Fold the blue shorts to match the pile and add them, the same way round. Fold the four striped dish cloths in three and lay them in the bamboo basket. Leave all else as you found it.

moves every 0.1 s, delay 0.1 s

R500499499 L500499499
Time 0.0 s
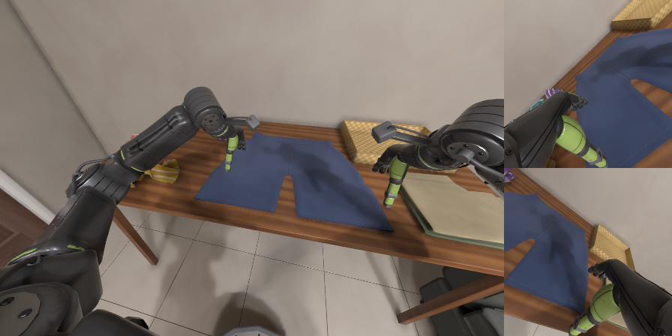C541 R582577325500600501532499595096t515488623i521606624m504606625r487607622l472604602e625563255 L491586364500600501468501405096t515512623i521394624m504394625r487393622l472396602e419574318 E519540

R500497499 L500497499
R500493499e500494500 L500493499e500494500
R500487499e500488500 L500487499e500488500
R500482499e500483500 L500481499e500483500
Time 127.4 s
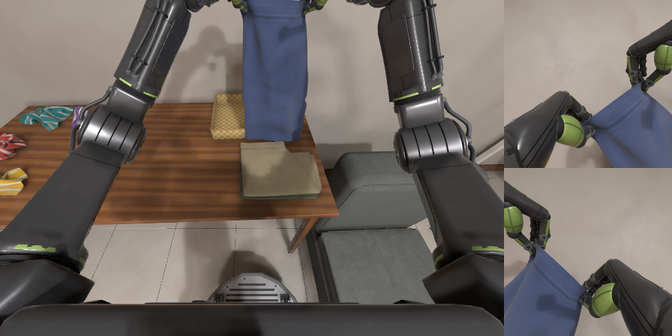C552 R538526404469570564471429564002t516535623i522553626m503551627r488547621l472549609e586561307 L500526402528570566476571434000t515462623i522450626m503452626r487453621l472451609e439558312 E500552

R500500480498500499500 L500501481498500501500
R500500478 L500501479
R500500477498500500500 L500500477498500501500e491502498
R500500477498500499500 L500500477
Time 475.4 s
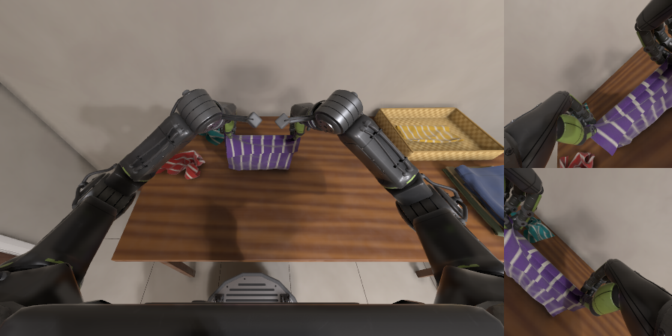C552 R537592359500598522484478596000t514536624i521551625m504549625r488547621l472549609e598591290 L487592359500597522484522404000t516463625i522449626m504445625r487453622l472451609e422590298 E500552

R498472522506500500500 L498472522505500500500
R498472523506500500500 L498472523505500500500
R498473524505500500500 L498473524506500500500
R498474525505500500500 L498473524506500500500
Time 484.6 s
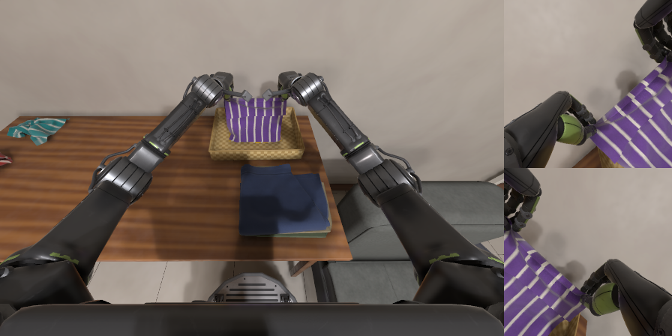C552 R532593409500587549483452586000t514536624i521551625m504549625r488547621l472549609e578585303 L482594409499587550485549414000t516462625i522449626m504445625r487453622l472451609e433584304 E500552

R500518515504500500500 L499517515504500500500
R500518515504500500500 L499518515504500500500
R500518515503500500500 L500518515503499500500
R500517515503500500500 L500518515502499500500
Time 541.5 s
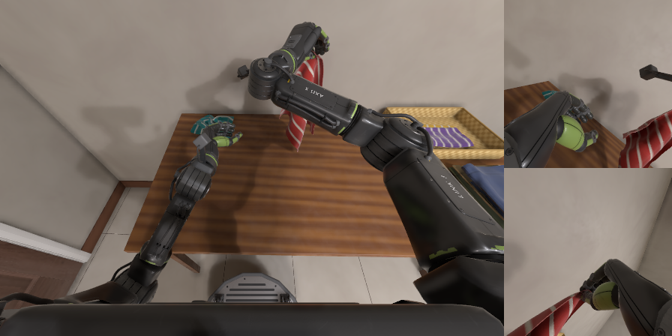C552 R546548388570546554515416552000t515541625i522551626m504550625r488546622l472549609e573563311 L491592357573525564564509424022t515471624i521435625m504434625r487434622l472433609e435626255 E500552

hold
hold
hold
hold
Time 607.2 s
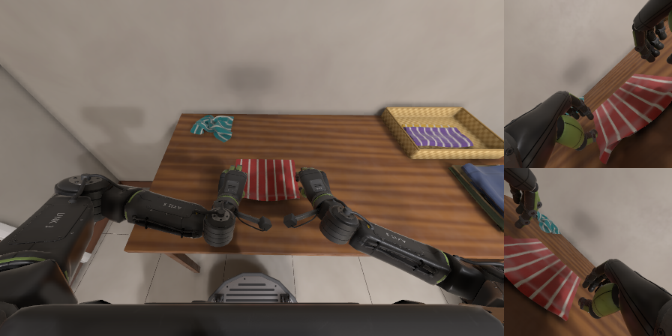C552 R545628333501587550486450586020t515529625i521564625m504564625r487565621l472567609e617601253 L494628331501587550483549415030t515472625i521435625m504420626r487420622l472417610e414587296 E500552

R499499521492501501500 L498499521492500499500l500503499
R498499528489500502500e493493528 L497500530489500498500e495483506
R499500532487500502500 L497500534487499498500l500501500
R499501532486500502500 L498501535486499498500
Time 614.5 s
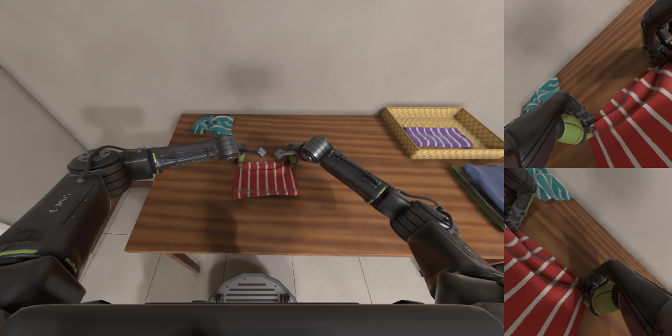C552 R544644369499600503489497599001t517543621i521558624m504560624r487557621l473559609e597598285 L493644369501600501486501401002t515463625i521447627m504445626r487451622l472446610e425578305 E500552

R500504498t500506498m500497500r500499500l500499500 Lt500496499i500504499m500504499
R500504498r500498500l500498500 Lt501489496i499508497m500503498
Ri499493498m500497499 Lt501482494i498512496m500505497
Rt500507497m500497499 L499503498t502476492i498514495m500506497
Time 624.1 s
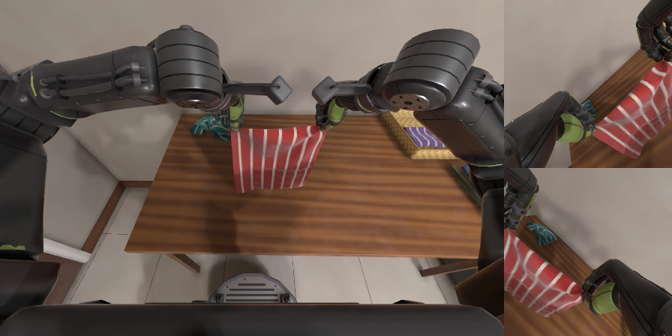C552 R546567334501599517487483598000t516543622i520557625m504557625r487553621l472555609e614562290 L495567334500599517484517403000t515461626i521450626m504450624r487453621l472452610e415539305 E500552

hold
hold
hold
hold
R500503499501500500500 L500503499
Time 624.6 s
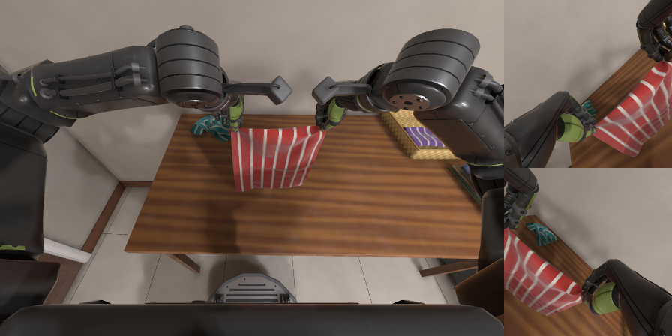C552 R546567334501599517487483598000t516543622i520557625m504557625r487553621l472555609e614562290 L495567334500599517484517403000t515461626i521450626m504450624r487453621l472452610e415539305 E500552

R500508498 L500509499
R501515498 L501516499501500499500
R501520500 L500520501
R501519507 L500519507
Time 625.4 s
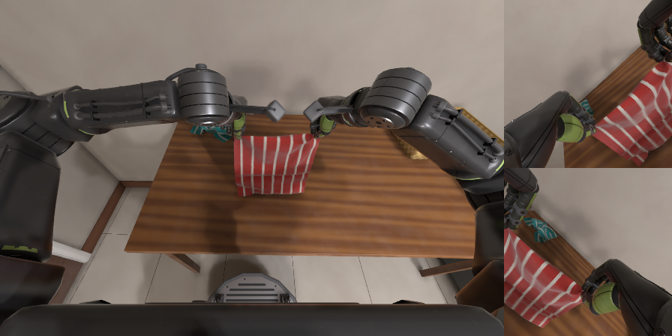C552 R546579342501599517487483598000t516543622i520557625m504557625r487553621l472555609e615569287 L495579342501598518484518403000t515461626i521450626m504450624r487453621l472452610e415547306 E500552

R500515522 L499514522e502508501
R500516520 L500516521501500500500e501507501
R500516520502500500500 L500517520
R499517519 L500517520501500500500
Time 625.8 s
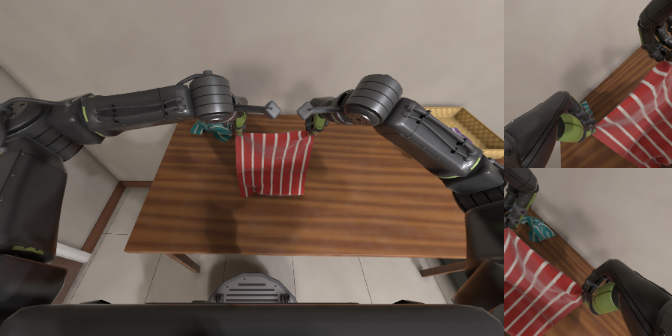C552 R547586352501598518487482598000t516543622i520557625m504557625r487553621l472555609e614572287 L495586353500598518484518403000t515461626i521450626m504450624r487453621l472452610e415550306 E500552

R499517519 L499516520502500500500
R500517520 L499518519
R500518519501500500500 L500518519
R500518518502500500500 L500518519501500499500
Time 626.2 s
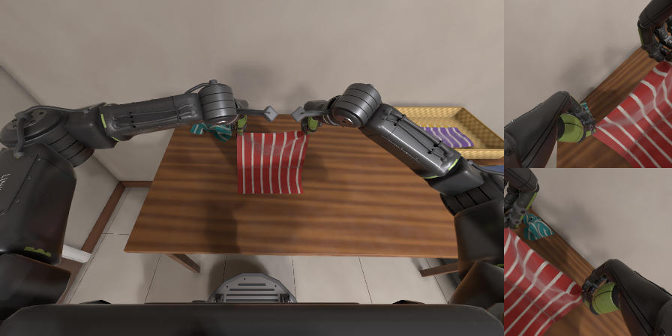C552 R547594361501598519487481597000t516543622i520557625m504557625r487553621l472555609e611576288 L495594361500598519484519403000t515461626i521450626m504450624r487453621l472452610e417555307 E500552

R500519518 L500518518
R500519518e494504503 L499519517
R499519518 L500519518501500500500
R500518518 L500519518
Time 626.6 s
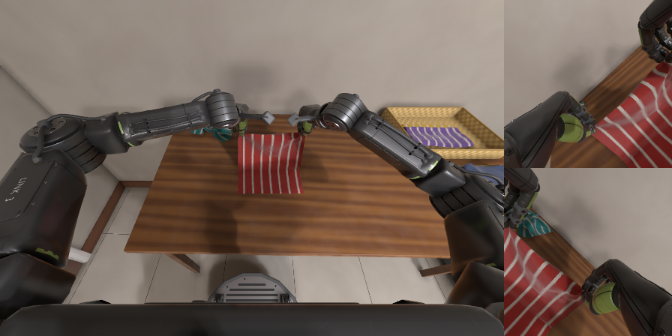C552 R547603369501598520486480597000t516543622i520557625m504557625r487553621l472555609e609579289 L496603370501598520484519403000t515461626i521450626m504450624r487453621l472452610e419560307 E500552

R500519517501500500500 L500519517501500500500e508507502
R500519517502500500500 L499519518
R500520517 L499519518502500499500
R500519518 L500519517
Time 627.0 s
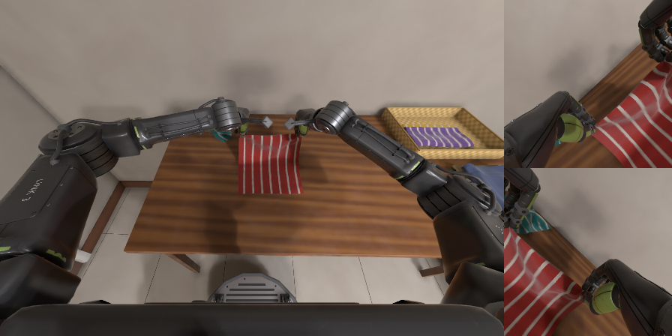C552 R547612377500598521486479597000t516543622i520557625m504557625r487553621l472555609e605582290 L496612378501598520484520403000t515461626i521450626m504450624r487453621l472452610e423563308 E500552

R500519518502500500500 L500519517502500500500
R499519517 L500519518
R500519517 L499520518502499500500
R500519518502500500500 L500518518
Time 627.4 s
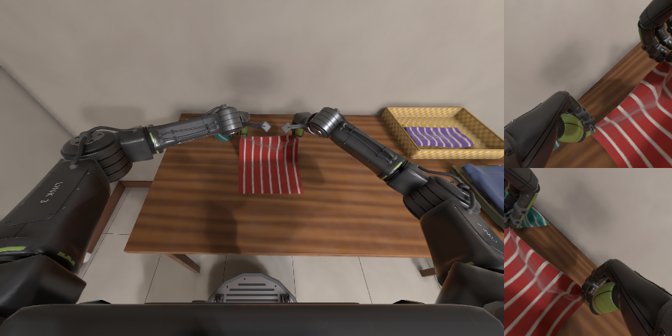C552 R547620386500597522486478597000t516543622i520557625m504557625r487553621l472555609e601585292 L496621386501598522484522404000t515461626i521450626m504450624r487453621l472452610e427568308 E500552

R500519517 L500519517
R500518517502501500500 L500519517502500500500
R500518518 L500519517e519507501
R499519518502500500500 L499519518502500500500
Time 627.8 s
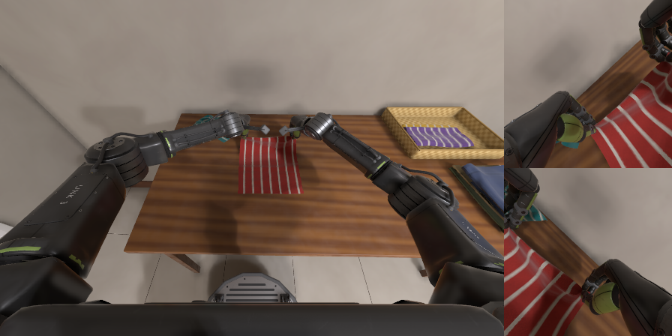C552 R547629394500597524487476596000t516543622i520557625m504557625r487553621l472555609e595588294 L496630394500597524484524404000t515461626i521450626m504450624r487453621l472452610e434573309 E500552

R500518518 L499517519
R500517517 L500518518
R500515516 L500516516501500499500
R500511512502500500500 L500511511502500499500
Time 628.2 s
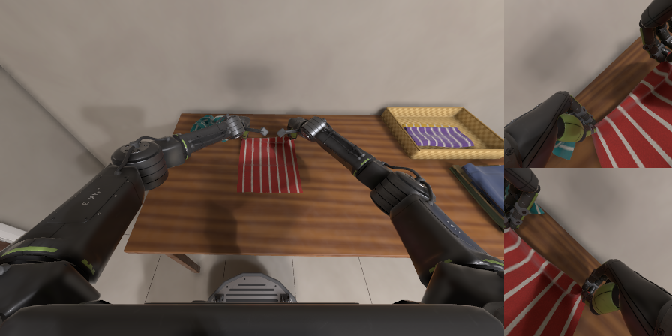C552 R547638402500597525487475596000t516543622i520557625m504557625r487553621l472555609e586589298 L496638403500597525484524404000t515461626i521450626m504450624r487453621l472452610e444576309 E500552

R499507507 L500507506
L500502502
hold
hold
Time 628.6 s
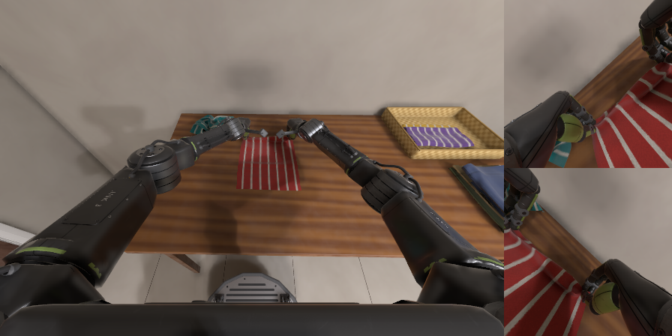C552 R547641405500596527487474596000t516543622i520557625m504557625r487553621l472555609e581589299 L496641406501597526484526405000t515461626i521450626m504450624r487453621l472452610e451578308 E500552

R500499499
hold
hold
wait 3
R499498498 L498498497
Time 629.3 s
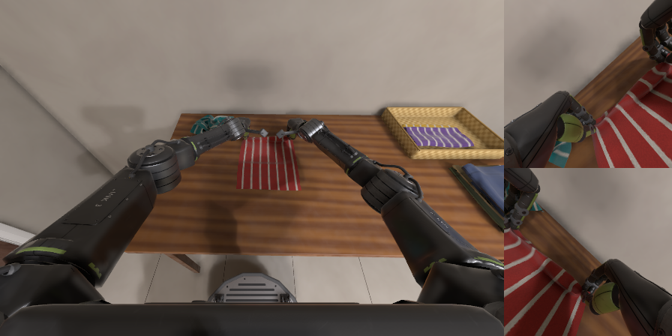C552 R547641405500596527487474596000t516543622i520557625m504557625r487553621l472555609e581589300 L497641406501596526484526405000t515461626i521450626m504450624r487453621l472452610e452578308 E500552

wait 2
R499499499
hold
Rt500507498i500493498m501498499r500501500l500501500 L500498499t502481493i499510496m501501499r500498500l500498500
R499498500t500499500i501499499m500502499r500506501l500506501 Lt501493496i500498500m500494500r500491501l499492501
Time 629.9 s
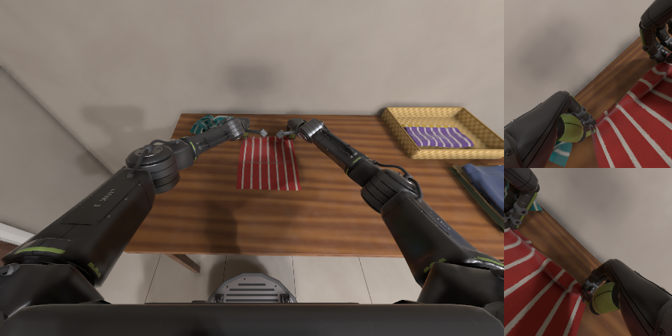C552 R547641405500596527487474596000t516543622i520557625m504557625r487553621l472555609e581589300 L496641406501596526484526405000t515461626i521450626m504450624r487453621l472452610e451578308 E500552

Rt499489502i501506500m500507500r500510500l498511501 L500498500t500506499i499488501m500487501r500487501l499486501
R499498500t499485502i500508500m500508500r501509500l500509500 L500498500t500511499i499484500m500486501r500485500l500485500
R499498501i500508501m500506501r500507500l501507499 L500498500t501513500i499486499m500490501r500489499l501491499
Rr500504500 L499498500t500507500i500493499l501494499
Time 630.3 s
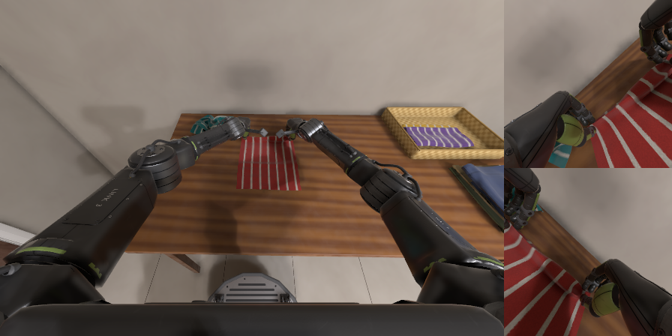C552 R547641406500596527487474596014t516534624i521562625m504563625r487562622l471565610e581589300 L497641406501597526484526405011t515466624i521441626m504438625r487440622l471438610e452578308 E500552

R499498500i500501500 Lr500497500l501496499
L499498499
R500496499 L499496498l500499500
R500493498 L499493498
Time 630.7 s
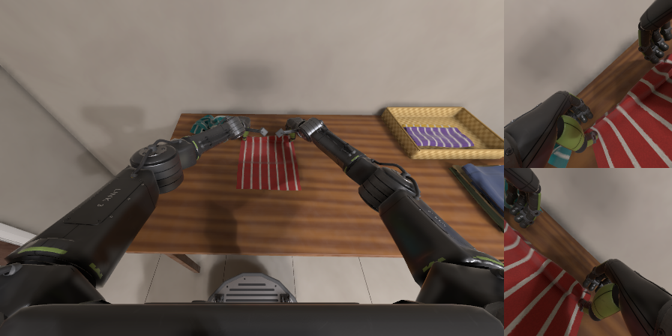C552 R547641406500596527487474596023t515528624i521566625m504566625r487566622l473568609e580589300 L496641407501597526484526405024t515473624i521434625m504434625r487434621l473432609e453578308 E500552

R500489498 L499490497
R499485498 L499486497
R499482498 L499483497
R499481497e506491503 L499481497
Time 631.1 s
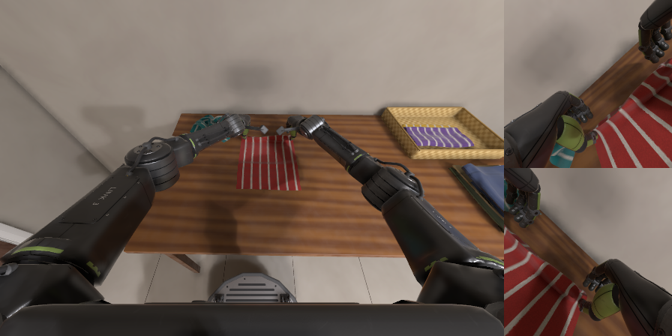C552 R547637406500596527487474596023t515527624i521566625m504566625r487566622l473568609e582588300 L496637407501596526484526405024t515473624i521434625m504434625r487434621l472432609e450576309 E500552

R500483498 L499482497
R500486498 L500486497
R499490498 L499490498
hold
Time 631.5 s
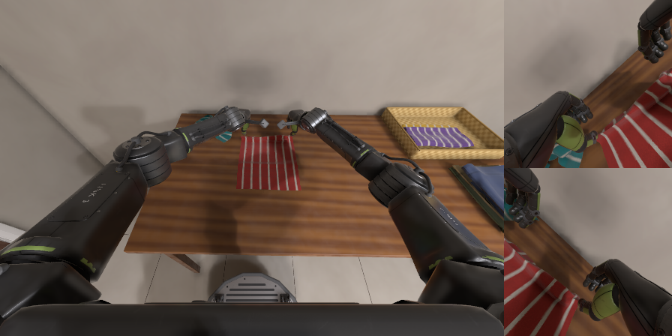C552 R547630406500596527487474595023t515527624i521566625m504566625r487566622l473568609e585585301 L496630406501596526484526405024t515473624i521434625m504434625r487434621l472432609e447573310 E500552

hold
hold
hold
R499498493499500500500t500494500i500507500m500507500r500507500l500507500 L500499492499500500500t500506500i500494500m500494500r500494500l500494500
R499498485497500500500t500493500l500508500 L499499485498500500500t500507500i500493500m500493500r500493500l500493500e488495500
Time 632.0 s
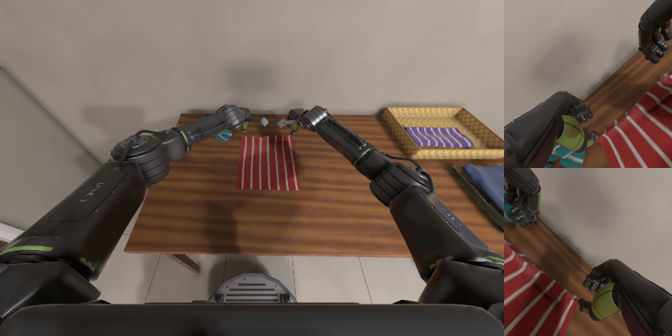C552 R547629406500596527487474596023t515527624i521566625m504566625r487566622l473568609e585584301 L496629406501596526484526405024t515473624i521434625m504434625r487434621l472432609e446573310 E500552

R500498475495500500500r500506500 L498498475496500500500e481497500
R499498467494501501500r500502500l500502500 L498498466494500500500e476498498
R499498463493501501500 L498499462493500500500
R498499461493500500500 L498499462492500500500
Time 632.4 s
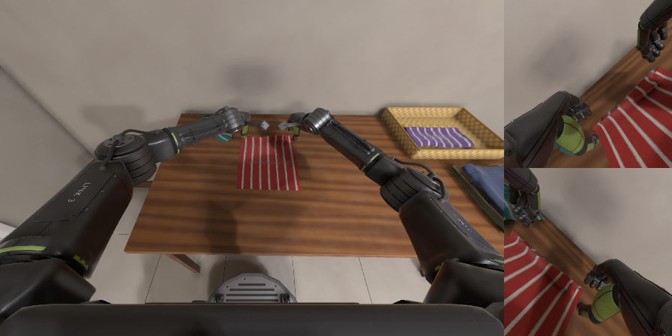C552 R547629396500598521487479597037t515521624i521573625m504573625r487573622l473576609e592586297 L496629397501598521484521403037t515479624i521427625m504427626r487427621l472425609e437572310 E500552

R498499463493500500500 L498500463492500500500
R498501464492500501500 L498502464493500500500
R499507465493500500500 L499507465493499500500e487501496
R499514465495501499500 L499514466494499500500e490504496
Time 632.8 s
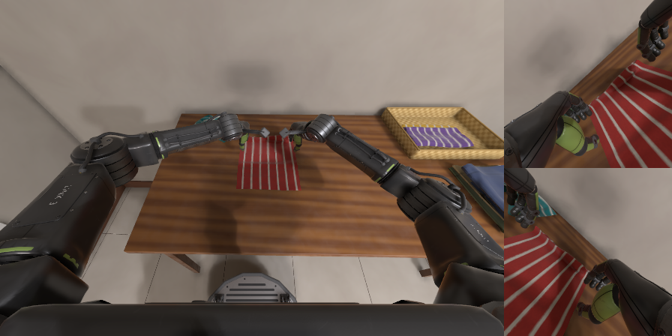C552 R546629380499599511488489599037t515521624i521573625m504573625r487573622l473576609e599587291 L495630381501599511485511402037t515479624i521427625m504427626r487427621l472425609e428572308 E500552

R499520468496501499500 L498520469495499501500
R498522471496501500500 L498523472495499501500
R499519478496501500500 L499519480496500501500
R499512486 L500512487497500500500
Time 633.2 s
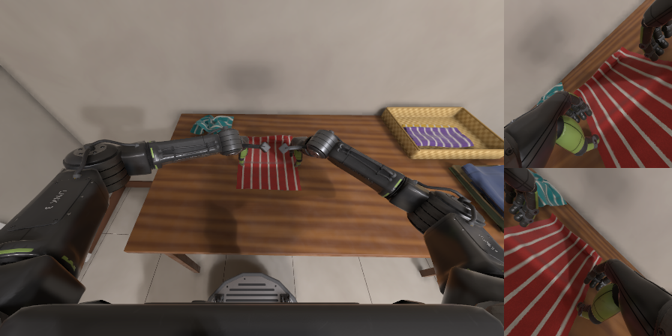C552 R546637367500600504489496599037t515521624i521573625m504573625r487573622l473576609e604591285 L495638368500600504486504401037t515479624i521427625m504427626r487427621l472425609e424575306 E500552

R499505494 L499505494
L499501498
hold
hold
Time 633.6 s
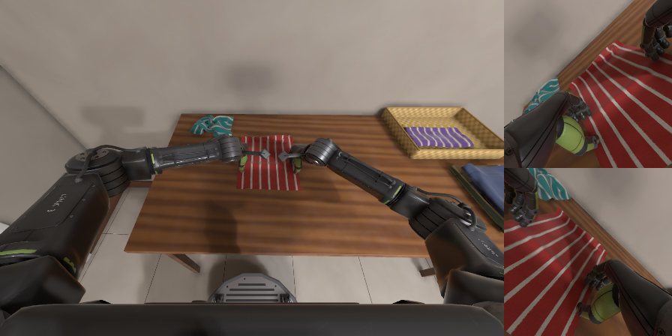C552 R546641363500600502490498599037t515521624i521573625m504573625r487573622l473576609e604593284 L495641364500600501486501401037t515479624i521427625m504427626r487427621l472425609e424577305 E500552

hold
hold
L500499500
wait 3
R500501500500499500500 L499500500
R500503500 L499501501
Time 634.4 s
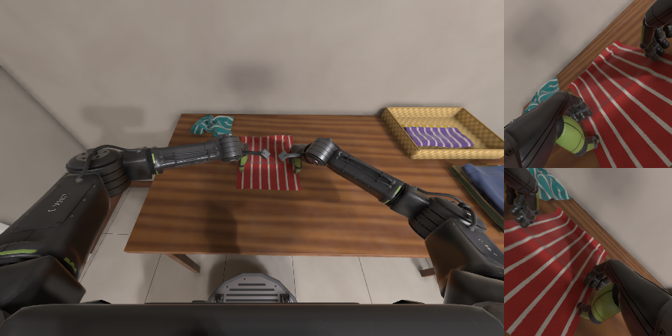C552 R546641363500600502490498599037t515521624i521573625m504573625r487573622l473576609e604593284 L495641365500600501486501401037t515479624i521427625m504427626r487427621l472425609e424577305 E500552

R499503500
L500500499
hold
hold
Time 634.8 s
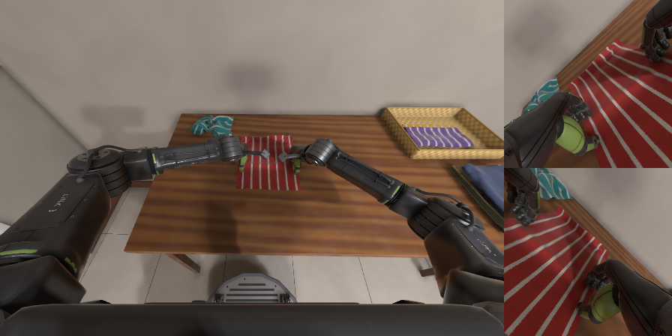C552 R546642364500600502489498599037t515521624i521573625m504573625r487573622l473576609e604593284 L495642365500600501486501401037t515479624i521427625m504427626r487427621l472425609e425577305 E500552

hold
R500500499 L499500499
R500501499 L499501499
R500503499 L499503499
R499504499e499499502 L500504499
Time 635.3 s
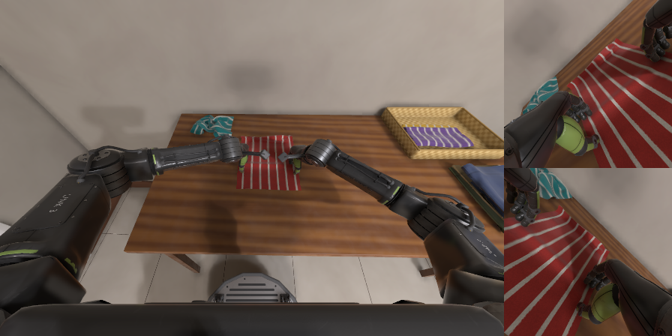C552 R546643364500600502489498599037t515521624i521573625m504573625r487573622l473576609e604593284 L495643365500600501486501401037t515479624i521427625m504427626r487427621l472425609e425578305 E500552

R499504499 L500504499
R500499499 L499497499
L499496500
Rt500500501m500501500
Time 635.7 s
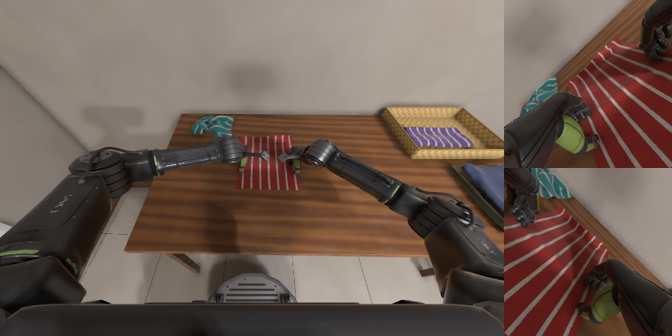C552 R546643364500600502489498599037t515521624i521573625m504573625r487573622l473576609e604593284 L495643365500600501486501401037t515479624i521427625m504427625r487427621l472425609e425578305 E500552

L500499499
hold
hold
hold
R500501499 L500501499
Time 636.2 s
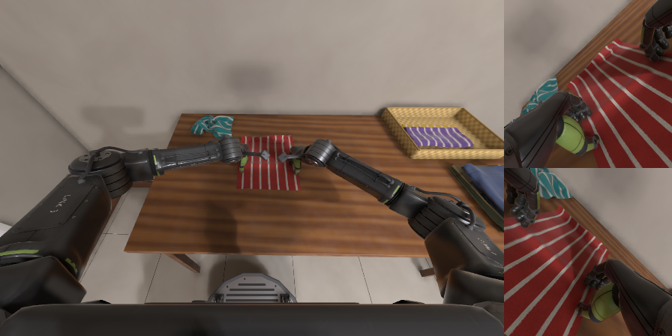C552 R546643364500600502489498599038t515521625i521573625m504574625r487573622l473576609e604593284 L495643365500600501486501401037t515479624i521427625m504427625r487427621l472425609e425578305 E500552

L500502499
R500502498t500500499 L500503499
L499503500
R500503499 L499503499
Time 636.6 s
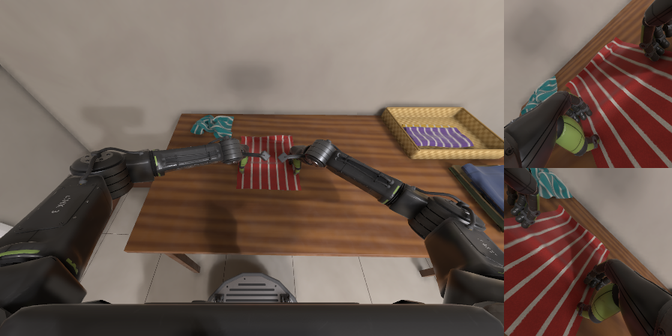C552 R546643364500600502489498599037t515521624i521573625m504574625r487573622l473576609e604593284 L495644365500600501486501401038t515480624i521427625m504427625r487427621l472425609e425579305 E500552

Rm500499500
L499503499500500500500
Lt500499500
Rt501500501 Lm500499500
hold
Lm501498500
hold
Lm500499501
